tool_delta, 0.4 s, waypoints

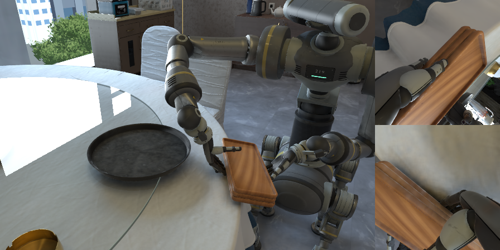R 147 531 778, 96 28 -6, -28 96 1, 81, tips 13 -11 103, 18 91 103, 3 90 105, -10 90 102, -24 88 86. L 244 529 784, -92 -38 -10, 34 -91 24, 42, tips 58 -73 73, 29 -124 77, 5 -132 82, -19 -125 78, -42 -105 68. Camera 553, 0 46 89, 100 -1 0

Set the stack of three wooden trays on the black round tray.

R499496498510500501500t500500500i499495502m501505499r500500500 L504522511499500500499t499500500i500503504m500500500r500500500l500502502
